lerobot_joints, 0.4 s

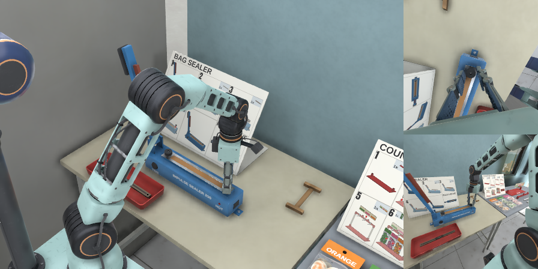R joints 28 26 23 105 -13 52 -117, 494 -76 98, 0 0 -100, -88 -48 0, 33. Torso joints 285. Base. Camera -425 -657 1143, 63 47 -62, 61 -80 1
{"j1.pos": 28.0, "j2.pos": 25.7, "j3.pos": 23.4, "j4.pos": 105.4, "j5.pos": -12.8, "j6.pos": 51.5, "j7.pos": -117.4, "grip.pos": 24, "t1.pos": 285.1, "forward.pos": 0.0, "left.pos": 0.0, "turn_left.pos": 0.0}

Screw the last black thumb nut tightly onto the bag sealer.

{"j1.pos": 32.2, "j2.pos": 26.8, "j3.pos": 28.8, "j4.pos": 105.4, "j5.pos": -16.2, "j6.pos": 52.0, "j7.pos": -140.3, "grip.pos": 13, "t1.pos": 285.1, "forward.pos": 0.0, "left.pos": 0.0, "turn_left.pos": 0.0}
